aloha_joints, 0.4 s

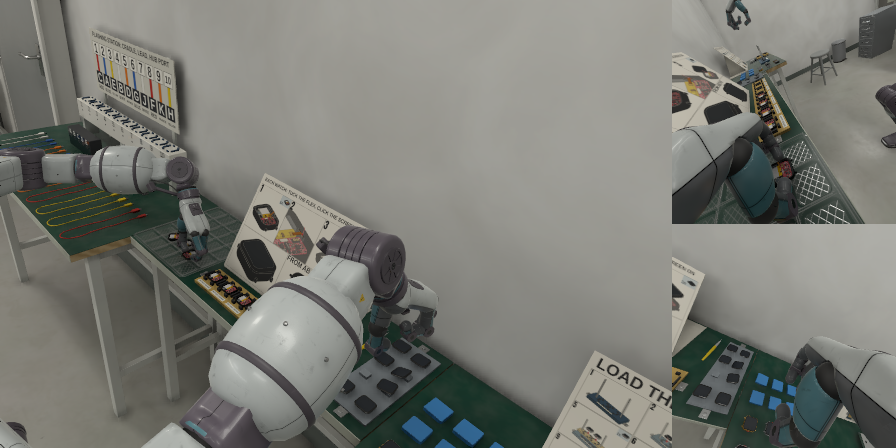R joints 123 73 -68 94 78 -75 21, 787 -514 278, -1 1 -100, 100 0 -1, 22, tips 24 29 133, 25 87 135, 8 55 93. L joints 96 61 -63 96 110 -73 -49, 690 287 19, -16 -3 -99, -19 98 0, 17, tips 24 -32 133, 26 -83 135, 9 -55 87. Torso joints 290. Base. Camera 302 -979 868, 51 71 -49, 83 -55 8
[1.672, 1.062, -1.103, 1.680, 1.913, -1.280, -0.852, 0.14, 0.024, -0.032, 0.133, 0.026, -0.083, 0.135, 0.009, -0.055, 0.087, 2.145, 1.266, -1.183, 1.644, 1.361, -1.310, 0.370, 0.18, 0.024, 0.029, 0.133, 0.025, 0.087, 0.135, 0.008, 0.055, 0.093, 0.290, 0.000, 0.000, 0.000]

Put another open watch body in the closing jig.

[1.683, 1.064, -1.094, 1.686, 1.918, -1.296, -0.839, 0.02, 0.024, -0.039, 0.131, 0.027, -0.075, 0.132, 0.009, -0.055, 0.082, 2.145, 1.265, -1.183, 1.644, 1.360, -1.310, 0.370, 0.19, 0.024, 0.029, 0.133, 0.025, 0.087, 0.135, 0.008, 0.054, 0.093, 0.290, 0.000, 0.000, 0.000]
